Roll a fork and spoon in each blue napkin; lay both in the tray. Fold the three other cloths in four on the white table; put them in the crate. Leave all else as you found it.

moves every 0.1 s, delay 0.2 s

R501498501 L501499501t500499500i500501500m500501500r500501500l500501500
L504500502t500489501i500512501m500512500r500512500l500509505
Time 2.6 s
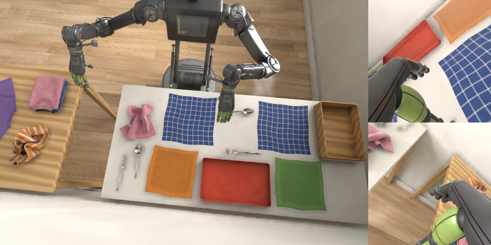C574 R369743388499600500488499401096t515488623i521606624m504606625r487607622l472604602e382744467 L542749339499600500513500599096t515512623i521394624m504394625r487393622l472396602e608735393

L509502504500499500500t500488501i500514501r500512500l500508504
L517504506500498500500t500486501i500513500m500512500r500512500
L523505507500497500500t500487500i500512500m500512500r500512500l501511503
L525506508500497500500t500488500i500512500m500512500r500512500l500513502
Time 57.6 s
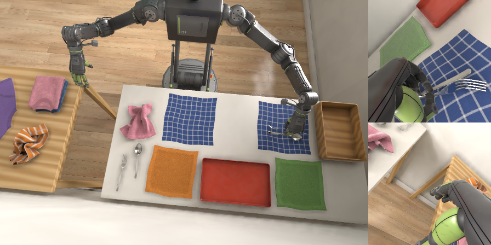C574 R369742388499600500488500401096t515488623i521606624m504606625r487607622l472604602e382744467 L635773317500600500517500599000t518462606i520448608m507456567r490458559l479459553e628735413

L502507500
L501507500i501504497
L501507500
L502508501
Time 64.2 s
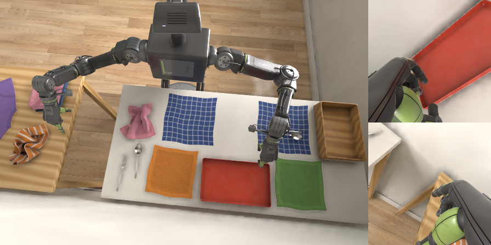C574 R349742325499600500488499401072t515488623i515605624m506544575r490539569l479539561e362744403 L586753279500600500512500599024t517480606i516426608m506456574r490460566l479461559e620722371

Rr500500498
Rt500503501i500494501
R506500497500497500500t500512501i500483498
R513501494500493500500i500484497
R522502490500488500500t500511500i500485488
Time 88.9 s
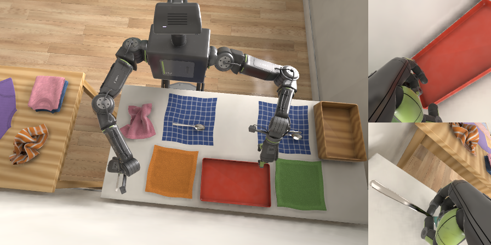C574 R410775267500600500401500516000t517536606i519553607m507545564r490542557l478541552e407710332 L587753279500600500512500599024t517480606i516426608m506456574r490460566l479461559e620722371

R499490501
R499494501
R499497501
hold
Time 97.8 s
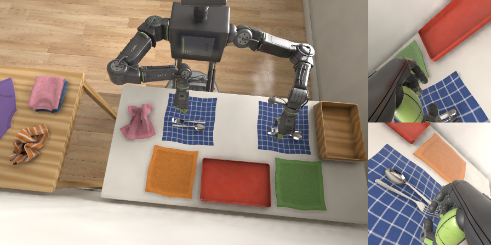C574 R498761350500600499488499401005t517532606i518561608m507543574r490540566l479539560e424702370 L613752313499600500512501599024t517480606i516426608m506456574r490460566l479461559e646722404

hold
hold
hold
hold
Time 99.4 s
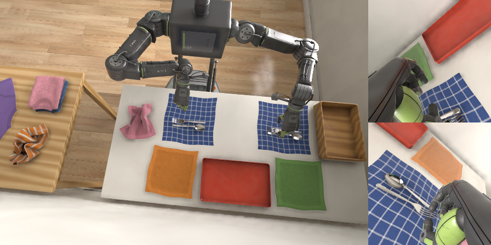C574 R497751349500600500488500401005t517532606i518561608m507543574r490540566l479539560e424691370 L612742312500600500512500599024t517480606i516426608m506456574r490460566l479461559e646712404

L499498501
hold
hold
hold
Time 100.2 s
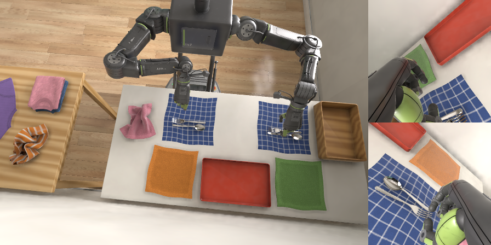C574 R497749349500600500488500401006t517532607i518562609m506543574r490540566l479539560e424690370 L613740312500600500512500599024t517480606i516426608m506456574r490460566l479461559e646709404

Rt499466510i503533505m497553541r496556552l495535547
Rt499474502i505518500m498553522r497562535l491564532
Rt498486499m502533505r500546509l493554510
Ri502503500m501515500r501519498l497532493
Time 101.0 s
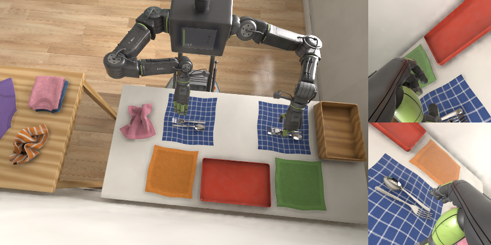C574 R497749349500600500488500401096t516489623i521604625m504606625r488606622l471604603e424690370 L613740312500600500512500599024t517480606i516426608m506456574r490460566l479461559e646709404

Lt503515516i501481516m498489532r499498527l502503513
Rl500502499 Lt498525515i502477513m498461546r496472551l499491538
Lt498525508i504482506m498441537r497440548l494458546
Lt499516502i504492502m500450517r499442526l491434527
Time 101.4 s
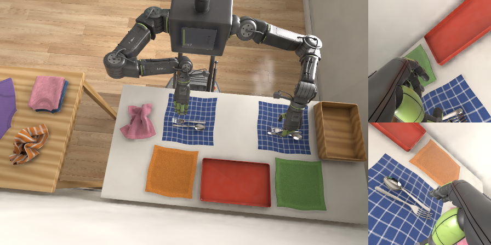C574 R497749349500600500488500401096t516488623i521602625m504606625r488607622l472603603e424690370 L613740312500600500512500599044t519491619i516410622m505452598r490462584l480464568e646709404

Lt499506500i503497500m500477502r501461504l492447505
Lt499502499i501497499m500491499r501483498l499477495
Ll501492496
hold
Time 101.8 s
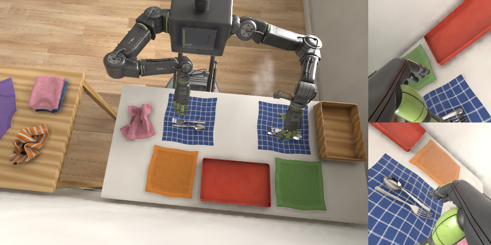C574 R497749349500600500488500401096t516488623i521602626m504606625r488607622l472604602e424690370 L613740312500600500512500599096t516511623i521399626m504397625r488396622l471400605e646709404

hold
hold
hold
hold
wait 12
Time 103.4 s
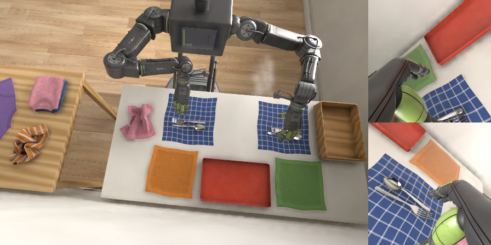C574 R497749349500600500488500401096t516488623i521602625m504606625r488607622l472604602e424690370 L613740312500600500512500599096t515512623i521396625m504394625r488393622l472396602e646709404

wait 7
R496501497t499514502i500494500m500492500r500492500l500494503 L490501500t500486502i500508501m500508500r500508500l500506503
R492503492t499517502i500490500m500488500r500488500l501491505 L480504499t500482502i500511501m500512500r500512500l500509505
R487505486t500515501i500490500m500488500r500489500 L468507498t500484501m500512500r500511500
R485506482499500500500t500511500i500491499m500488500r500489500l500494503 L460508497499500500500t500488500i501504498m500512500r500511500l500506503
R484506481t500511500i500490500m500488500r500489500l500492503 L456509497t500488500i500506499m500512500r500511500l501508503
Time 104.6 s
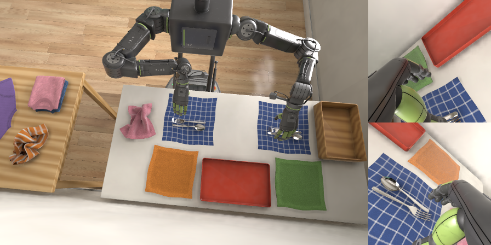C574 R495750346500600500488500401075t515504625i521592626m504595625r488596622l472597606e421691371 L605742312500600500512500599075t515496625i521408627m504405625r488404622l472404606e645714400

R484506481t500513500i500489500m500488500r500489500l500491502 L456510497t500486500i500509499m500512500r500511500l501510502
R484506481t500511500i500488500m500488500r500489500l500489501 L456510497499500500500t500488500i500511500m500512500r500511500l500511501
R484507481499500500500t500509500i500488500m500488500r500488500l500488500e489503507 L457510497t500491500i500511500m500512500r500512500l500511500
R484507481t500498500i500499500m500498500l500491500e492503506 L457510497t500498500i500512500m500511500r500512500l500511500
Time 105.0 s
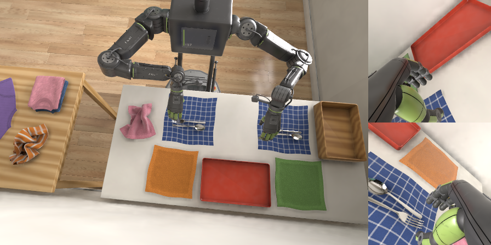C574 R488753337500600499488499401047t515518625i521579626m504580626r488582622l472585609e415694375 L586747310500600499512501599047t515481625i521417625m504420625r488418622l473416609e638723390

R484506481t501507498i500495499m500498499r500492500l500491500e492502506 L456509497t500498500i500510500m500505500r500505500l500504500
R484507481499500500500t500503500i500496500m500495500l500496500 L456510497499500500500t500498500i500505500m500503500r500504500l500504500
R484508481m500495500l500496500 L456510497l500503500
R485510482499501500500t500501500m500495500 L456510497t501490498i500504499m500504499
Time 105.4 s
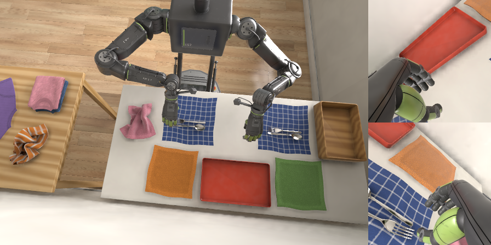C574 R482756329500600499488499401037t515522624i521573625m504575625r488572622l472574609e412695377 L570751309500600499512501599033t515477625i521429625m504429625r488428622l473424609e630730382

R486511482t501510498i500494499 L457510497t500499500i500501500m500501500l500502500
R487513484499500500500t500501500i500499500 L458512497499500500500t500502500
R488515485 L459513497e471510483
R490519488 L461517498e472510487
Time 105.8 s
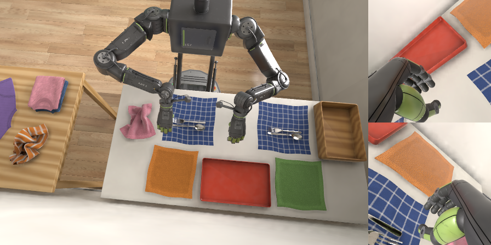C574 R475761321500600498488498401025t516528624i521567625m504569625r488570622l472572609e410697378 L551756308500600498512502599026t516472624i521431625m504432625r488430622l473428609e617737372

R492522491 L464523498e473513491
R495523493 L471531498
R496523494 L478535499
R497519496 L484530500
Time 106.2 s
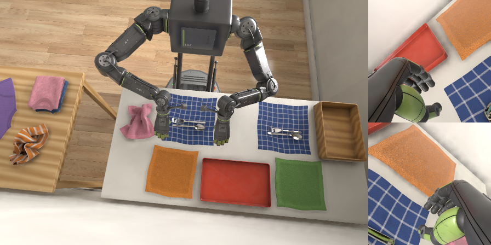C574 R471771315500600498488498401029t515525624i521569626m504569625r488570622l472572609e410703379 L534767307500600498512502599030t515476624i521431625m504431625r488430622l472428609e602743366

R498513497 L490522501
R499506499 L495510501
L499503501
hold
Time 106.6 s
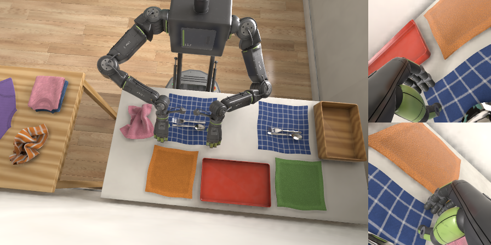C574 R470777314500600498488498401029t515525624i521569626m504569625r488570622l472572609e410707378 L529777307500600498512502599030t515476624i521431625m504431625r488430622l472428609e599747368

L501499501
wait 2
R501498501e502495498
R502498500e502496498
hold
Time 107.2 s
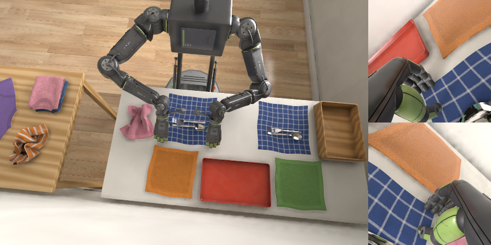C574 R470778314500600497488497401029t515525624i521569626m504569625r488570622l472572609e410707378 L529778307500600498512502599030t515476624i521431625m504431625r488430622l472428609e599748368

hold
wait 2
R500500502 L501500501
R500502502 L501502501499501500500
R500503501 L501503501
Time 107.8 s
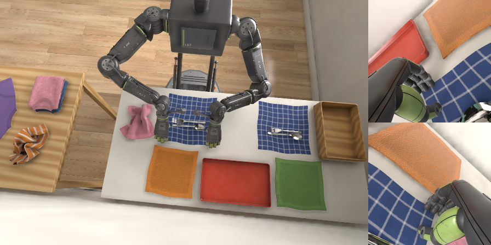C574 R470778314500600497488497401029t515525624i521569626m504569625r488570622l472572609e411706378 L529778307500600498512502599030t515476624i521431625m504431625r488430622l472428609e599748368

R500503501 L501503500
R500503501 L501502500
L500503501
hold
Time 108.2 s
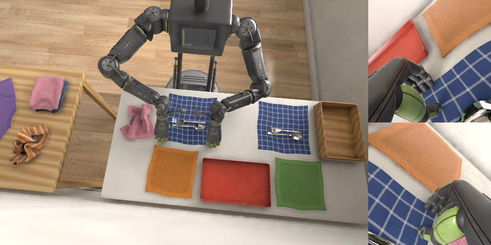C574 R470778314500600497488497401029t515525624i521569626m504569625r488570622l472572609e411707378 L529779307500600497513503599030t515476624i521431625m504431625r488430622l472428609e599748369

hold
Rt500499500
hold
Rt501499500
L500504501t500500501
hold
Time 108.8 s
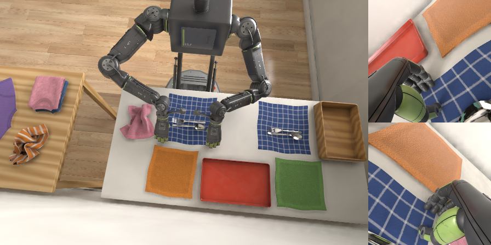C574 R470779314500600497488497401029t515525624i521569626m504569625r488570622l472572609e411707378 L529779306500600497513503599030t515476625i521431625m504431625r488430622l472428609e599748369

hold
L501504501
R500503501503500500500 L501504500503499500500
R500503500506501500500t501499501 L501503500506499499500
hold
R500503502502500501500i500501500 L500502501502500500500
Rt499501500m500501501 L501503502t500500499m500499500
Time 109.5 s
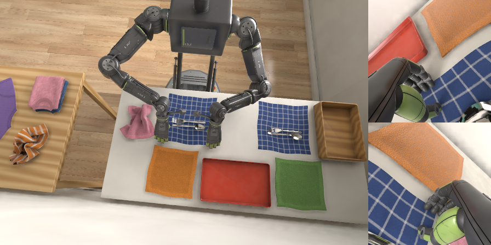C574 R470779313500600502487502401030t515524625i521568625m504569625r488570622l472572609e412706377 L529779306500600502512498599030t515476625i521431625m504431625r488430622l472428609e597748367

R499503502i500502501
R499503502501500500500
Ri500502501m501501501
Lm500499500
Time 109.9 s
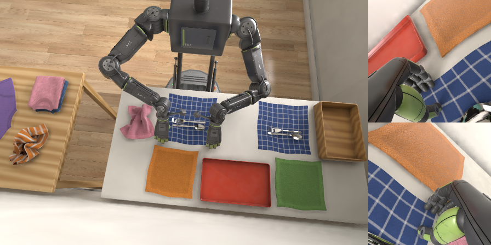C574 R470779313500600502488502401029t515524625i521568625m504569625r488570622l472572609e412706377 L529779306500600503512498599030t515476624i521431625m504431625r488430622l472428609e598748367

Ri500503500
Rt500507500i500495500m500495500r500494500l500495500 Lt500496500i500504500m500504500r500506500l500505500
hold
Rt500506500m499495500r500494499l500495500 Lt500496500i500504500m500504500r500506500l500505500
Rt500506500i500494500m500495500r500494499l500495500 Lt500497500i500504500m500505500r500506500l500505500
Rt500506500i500494500m500495500r500494500l500495500 Lt500497500i500504500r500506500l500506500
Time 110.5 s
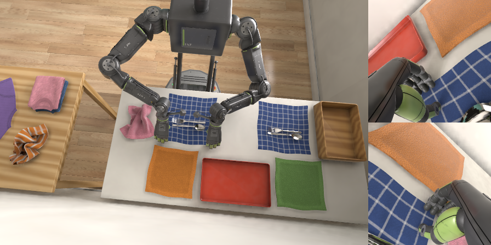C574 R470778313500600502488502401022t515529625i521566626m504565625r488566622l472568609e412706377 L529779306500600502512498599025t515473624i521433625m504434625r488434622l472432609e598748367

R500503503t500506500i500493500m500495500l500495500 L500503503t500497500i500504500m500505500r500506500l500506500
Rt500506500i500493500m500495500r500495500l501495500 Lt500496500i500504500m500505500r500506500l500506500
Rt500506500i500493500m500495500r500495500l501495500 Lt500496500i500504500m500505500r500506500l500506500
Rt500506499i500492499m500494499r500495500l500495500 Lt500496500i500504500m500505500r500506499l500506500
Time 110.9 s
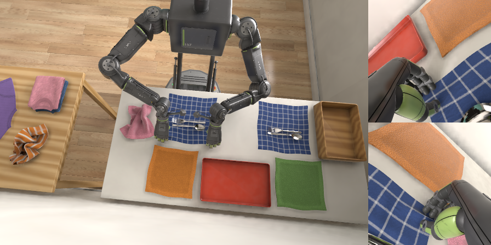C574 R470778313500600502488502401009t515536625i521560626m504559626r488559622l472562609e412706377 L529779306500600502512498599016t515470624i521438625m504439625r488441622l472439609e598748367

Rt500507500i500492499m500494500r500495500l500495500 Lt500496500i500504500m500505500r500506499l500506500
Ri500493499m500495500r500495500l500495500 Lt500496500i500504500m500505500r500505500l501506500
Rt500507499i500498499m500495500r500495500l500495500 Lt500496500i500504500m500505500r500504500l501505500
R499504502t501512497i499493498m500498499r500495500l500495500 Lt500496500i500503500m500505500
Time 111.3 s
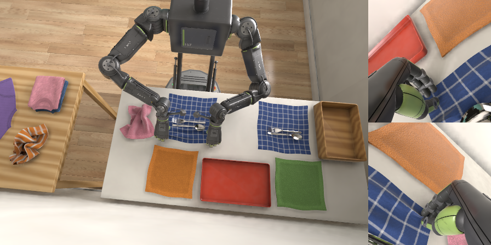C574 R470778313500600502488502401000t515541626i521553627m504552626r488552622l472555609e412706377 L529779306500600503512498599004t515464624i521444625m504446625r488450621l472447610e598748367

Rt502524491i499488495m500495497 L500503502t500495500i500503500m500505500
R499503502t504536484i498481492m501492495 Lt500495500i500504500
Rt505539481i497479490m501491495 L500504502t499494500
Lt500493499i500504499
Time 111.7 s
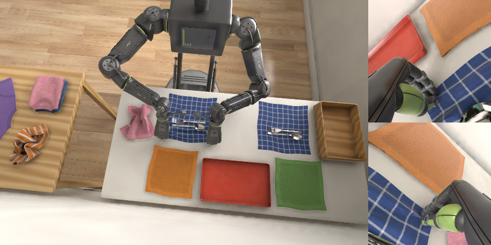C574 R470778314500600502488502401000t514542626i522552626m504551626r488547622l472550609e412706377 L529779306500600503512497599000t515462625i521447625m504451625r488453621l473451610e598748367

R499503501t505536482 Lt500492499i500504499
R499504501 L501504501t501486495i500506498m500504498
Lt503474489i499512495m501507497
Lt504465482i498518492m501510495
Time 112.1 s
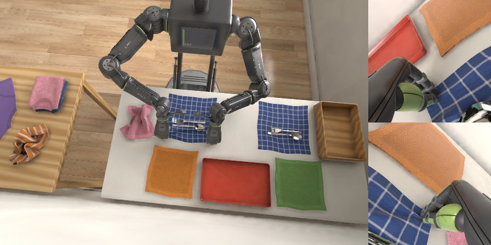C574 R470779314500600503488503401000t514545625i522551626m504551626r488547622l472549609e412706377 L529779307500600503512497599000t515460626i521449625m504452626r488453621l473451610e597748367

L501503501
R499503501
hold
Lm498507495
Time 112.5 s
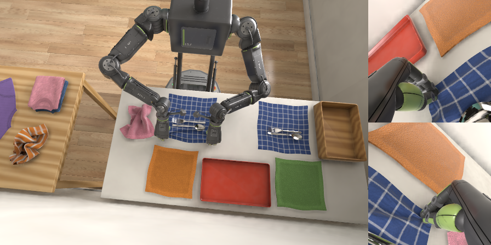C574 R470779314500600503488503401000t514545625i522550626m504551626r488547622l472549609e412706377 L529779307500600503512497599000t516456625i521449626m507455625r488453621l473451610e597748367

L501504501
hold
L501503501
hold
hold
L501504501
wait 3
R499501502 L501501502500500499500
R499498502500500500500 L501499502
R499495503499500500500 L501496503499500499500i498519491
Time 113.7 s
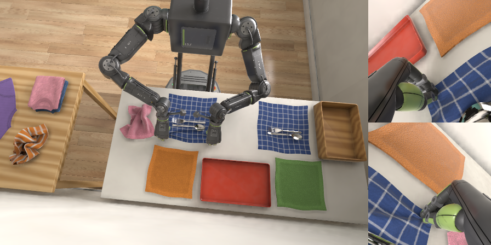C574 R470778314500600503488503401000t514545625i523551626m504552626r488547622l472549609e412706377 L529779306500600503512497599000t516455624i521449626m506455624r488453621l473451610e597748367

R499492504498500500500 L501492504t504469483
R500490504t507528485i497483492 L501490505498500500500
R501489505 L501489505
R501490506499500500500 L501491506i497519491
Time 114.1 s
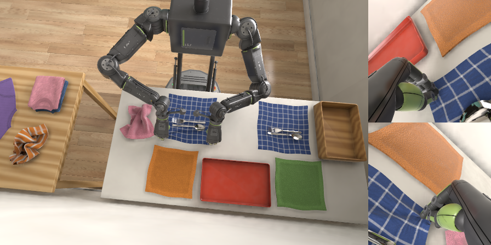C574 R470777314500600501488501401000t512553623i522548625m503554627r488547622l472549609e411706378 L529777307501600502512498599000t516455624i522449626m507454625r488453621l473451610e598748367

R500492506 L500492507t500496498i499504498m498497500r500496500l500496500
R500493507 L500492507
R501493508 L501492507t500494498i498506498m498498500
R501494506 L501493506t500489495i499509497m499500499
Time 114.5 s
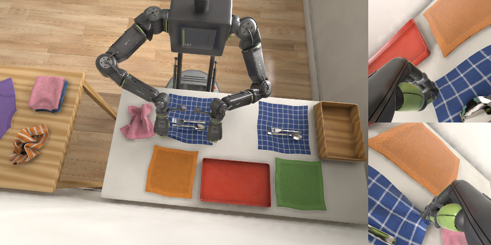C574 R470773317500600500488500401000t512553623i521550625m503554627r488547622l472549609e409704379 L530774310501600500512500599000t516455624i522447626m505453625r488451621l473449610e599747367

R501495504 L500495505t500496498i499505498m499499500
Lt500500499i500503499m499498501
R500498501 Lt500499499
hold
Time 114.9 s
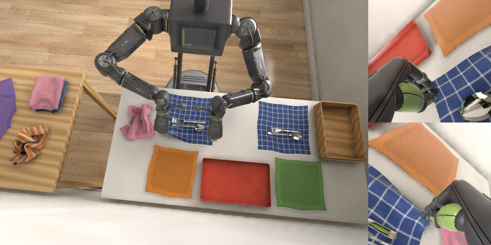C574 R471771319500600500488500401000t512553623i521550625m503554627r488547622l472549609e408703380 L530772312501600500512499599000t515456624i522447626m504452624r488449621l473447610e600747367

hold
hold
L500500500
L500501499t500504500i500497500m500494500r499495501l499495500
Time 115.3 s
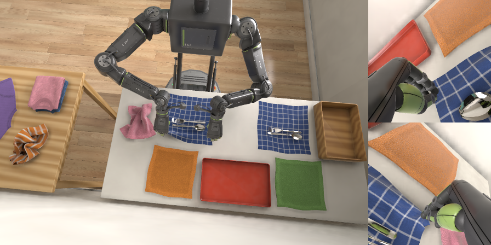C574 R471771319500600500488500401000t512553623i521550625m503554627r488547622l472549609e408703380 L530772312501600501512499599000t515457623i522448626m503450625r488449621l473447610e599747367

L499503498t500516501i501486501m499483502r500489500l499485501
L498503497t500522501i501482501m501477502r500479500l499480500
L498504497499500500500t500519500i499483500m501484500l501485499
L499504497i499490499m501492499r500489500
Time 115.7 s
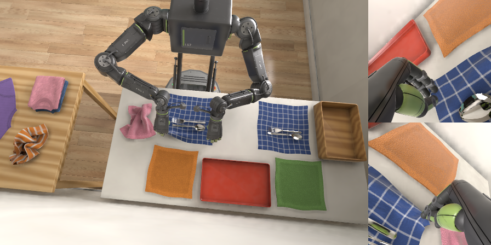C574 R471771319500600500488500401000t512553623i521550625m503554627r488547622l472549609e408703380 L529773311501600501512499599011t515466624i523440627m503439626r487441622l471437610e599747367

L499505498t500504500i499495499l501496499
L499505499
L500506500i499500499l500498500
L500506500t501499500
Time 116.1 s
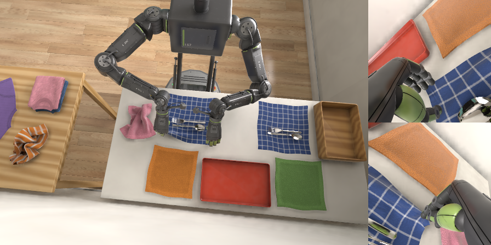C574 R471771319500600500488500401000t512553623i521550625m503554627r488547622l472549609e408703380 L529775309501600500512500599039t514480624i522426626m504427626r488427622l473425609e598748368

L500504501
L500502501
hold
hold
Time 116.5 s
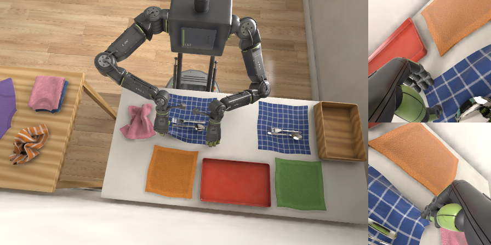C574 R471771319500600500488500401000t512553623i521550625m503554627r488547622l472549609e408703380 L529778309501600500512500599038t515480624i521427625m504427626r488427622l472424609e598748368

hold
L501500501500500501500
L501502501
L500503501
L500504501
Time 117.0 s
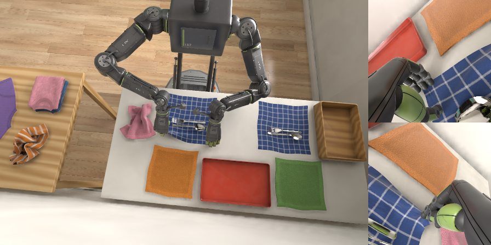C574 R471771319500600500488500401000t512553623i521550625m503554627r488547622l472549609e408703380 L529778309500600500512500599038t515480624i521427625m504427626r488427622l472424609e598749368

L500504501
L500504501m500499500
L500505501
hold
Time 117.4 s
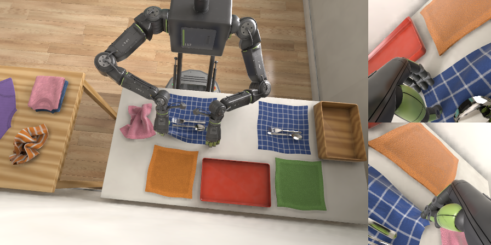C574 R471771319500600500488500401000t512553623i521550625m503554627r488547622l472549609e408703380 L529779309499600499512501599038t515480624i521427625m504427625r488427622l472424609e599749369

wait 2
L501504502
Li500500501
hold
Lt501499501m501498501
Li501499500
Lt500495500i500506500m500505500r500505500l500506500
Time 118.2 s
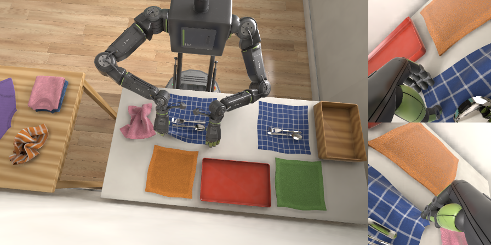C574 R471771319500600500488500401000t512553623i521550625m503554627r488547622l472549609e409703380 L528779309499600499512501599038t515480625i521427626m504426626r488427622l472424609e598749369

R500499501 Lt500494500
Li500506500m500506500r500505500l500505500
L501504501t501494500i500506500m500505500r500505500l500505500
Lt501493500i500506500m500505500r500505500l500505500
Lt501493500i500506500m500506500r500505500l500505500
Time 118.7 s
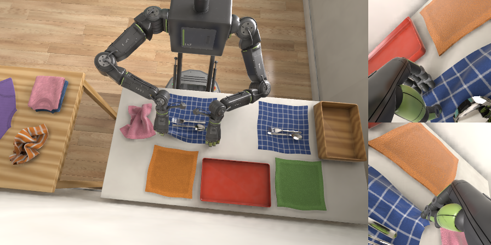C574 R471771319500600500488500401000t512553623i521550625m503554627r488547622l472549609e408703380 L528779309499600500512500599030t514478625i521433626m504432626r488432622l472430609e598749369

Lt501492500i500507500m500506500r500506500l500505500
L501504501t501491499i500507500m500506500r500505500l500505500
Lt501490499i500507500m500506500r500506500l500505500
Lt500490499i500507500m500506500r500506500l500505500
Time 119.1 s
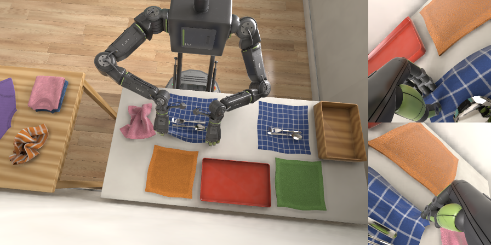C574 R471771319500600500488500401000t512553623i521550625m503554627r488547622l472549609e408703380 L528779309499600500512500599021t514475625i521440626m504438626r488438622l472436609e598749369

Lt500492499i500507499m500506499r500506500l500505500
Lt500494499i500507498m500506499r500506500l500505500
Lt500494500m500505500r500506500l501505500
Li500503499m500504500r500506500l501505500
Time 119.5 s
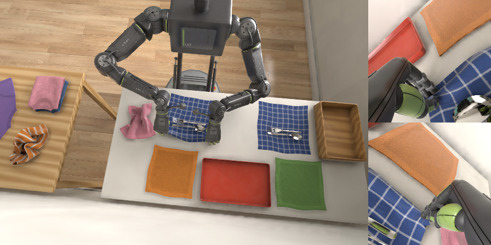C574 R471771319500600500488500401000t512553623i521550625m503554627r488547622l472549609e408703380 L528779309499600500512500599002t515465625i521449626m504447625r488446622l472443609e598749369

Lt500494500m500504500l500505500
Lt500491499l500504500
L502505501t501490497m500502499
Lt502477491i499510496m500505497
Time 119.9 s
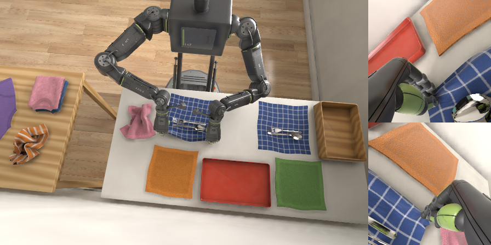C574 R471771319500600500488500401000t512553623i521550625m503554627r488547622l472549609e408703380 L528779309499600500512500599000t515463626i521450625m504451626r487452622l472449609e598749369

Lt504466484i498517492m501509495
L501504500t505463482i497519491m501509495
hold
hold
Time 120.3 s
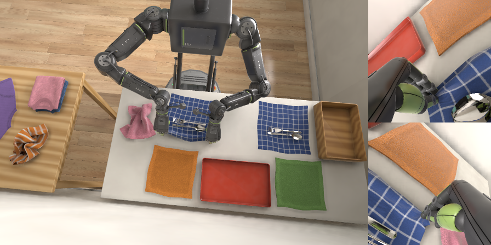C574 R471771319500600500488500401000t512553623i521550625m503554627r488547622l472549609e408703380 L528779309499600500512500599000t515461625i522450625m504452625r487453622l472451609e598749369

L502504501
Lm502509495
hold
hold
Lt504465482
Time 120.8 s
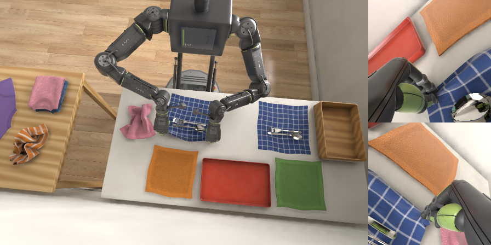C574 R471771319500600500488500401000t512553623i521550625m503554627r488547622l472549609e408703380 L528779309499600500512500599000t515460625i522450626m504452625r487453622l472451609e598749369

hold
hold
L501505501
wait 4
L502502502
L502499502
L502495502
L502490503
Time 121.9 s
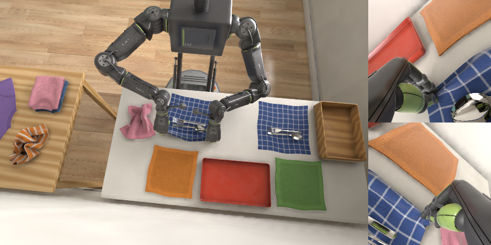C574 R470771319500600500488500401000t512553623i521550625m503554627r488547622l472549609e408703380 L528779309499600500512500599000t515460625i522450626m505452626r487453622l472451609e598749369

L501487504500500500500
L501488504
L501489505
L501489506500500499500
